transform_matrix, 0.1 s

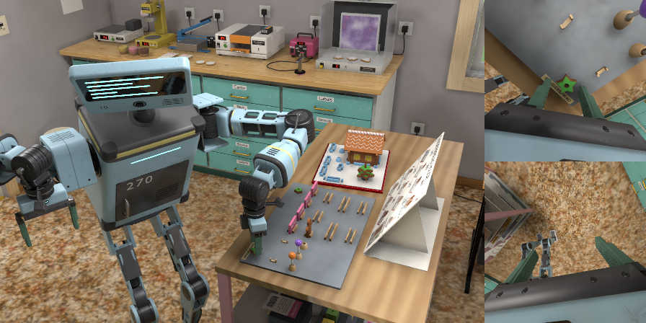R 328 -375 261, 0 0 -100, 0 -100 0, 110. L 453 174 36, 0 0 -100, 92 -39 0, 54. Base. Camera 1457 -499 1012, -74 47 -49, 56 83 -4
right matrix: 1.000 0.000 0.001 0.328 0.000 -1.000 0.000 -0.375 0.001 0.000 -1.000 0.261; gripper: 0.110
left matrix: 0.388 0.922 -0.002 0.453 0.922 -0.388 0.001 0.174 0.000 -0.003 -1.000 0.036; gripper: 0.054
base: 0.000 0.000 0.000

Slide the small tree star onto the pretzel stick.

left matrix: 0.388 0.922 0.003 0.453 0.922 -0.388 0.003 0.174 0.003 0.002 -1.000 0.024
